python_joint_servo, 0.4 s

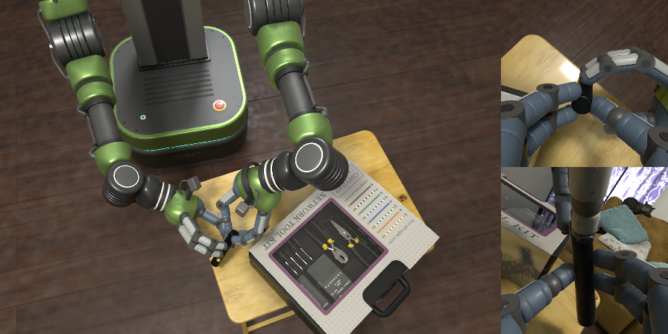R joints -10 34 51 67 -60 -24, 796 60 706, 81 59 0, 47 -64 61, 12, tips 0 -15 145, 12 14 145, -12 13 146. L joints 1 57 37 54 -105 41, 786 86 745, 33 -44 -83, -72 -69 8, 8, tips 0 13 144, 12 -11 146, -12 -12 146. Torso joints 371. Camera 1073 53 1573, -45 10 -89, 19 98 1
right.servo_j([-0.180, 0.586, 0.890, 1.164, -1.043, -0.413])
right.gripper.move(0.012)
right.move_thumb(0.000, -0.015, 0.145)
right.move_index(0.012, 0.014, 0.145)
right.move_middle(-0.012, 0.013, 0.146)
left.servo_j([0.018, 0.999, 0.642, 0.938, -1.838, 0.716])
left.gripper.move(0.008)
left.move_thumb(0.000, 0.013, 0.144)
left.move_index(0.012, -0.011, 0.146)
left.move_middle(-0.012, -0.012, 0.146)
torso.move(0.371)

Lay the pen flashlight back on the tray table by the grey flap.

right.servo_j([-0.179, 0.585, 0.893, 1.166, -1.046, -0.412])
right.gripper.move(0.000)
right.move_thumb(0.000, 0.013, 0.130)
right.move_index(0.012, -0.007, 0.135)
right.move_middle(-0.012, -0.009, 0.135)
left.servo_j([-0.061, 1.105, 0.532, 0.324, -1.959, -0.200])
left.gripper.move(0.000)
left.move_thumb(0.000, 0.003, 0.140)
left.move_index(0.012, -0.005, 0.143)
left.move_middle(-0.012, -0.003, 0.143)
